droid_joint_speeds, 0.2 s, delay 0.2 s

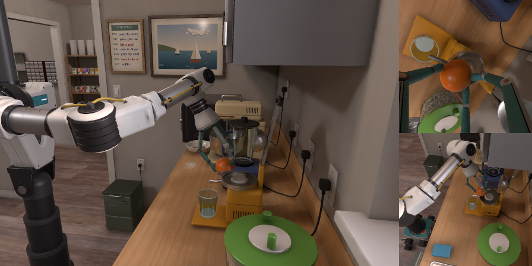R joints 88 15 -73 73 -123 90 -123, 717 20 226, 48 -4 -87, 87 -6 48, 44, tips 0 -56 201, 12 8 200, -13 9 200. Torso joints 458. Camera 689 -832 571, -9 96 -27, 100 9 0

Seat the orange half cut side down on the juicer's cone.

[-0.01, -0.20, 0.02, -0.57, 0.06, -0.08, -0.33, 0.83, 0.000, 0.000, 0.000, 0.000, 0.000, 0.000, 0.000, 0.000, 0.000, 0.000]
